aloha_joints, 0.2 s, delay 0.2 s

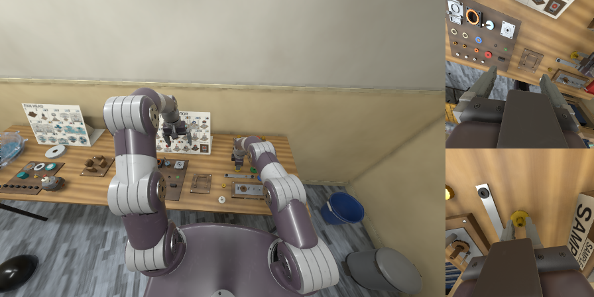R joints -16 72 15 49 0 43 -76, 567 -42 36, 1 0 -100, 100 4 1, 26. L joints 10 31 6 88 0 56 0, 503 268 305, 0 0 -100, 18 -98 0, 94. Torso joints 790. Base. Camera 21 8 861, 64 6 -77, 9 -100 0
[0.177, 0.539, 0.106, 1.528, 0.001, 0.970, -0.001, 1.00, -0.282, 1.262, 0.265, 0.854, 0.002, 0.750, -1.328, 0.27, 0.790, 0.000, 0.000, 0.000]

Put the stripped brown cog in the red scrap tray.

[0.177, 0.538, 0.106, 1.528, 0.001, 0.969, -0.001, 1.00, -0.285, 0.915, 0.430, 1.187, 0.001, 0.599, -1.324, 0.31, 0.790, 0.000, 0.000, 0.000]
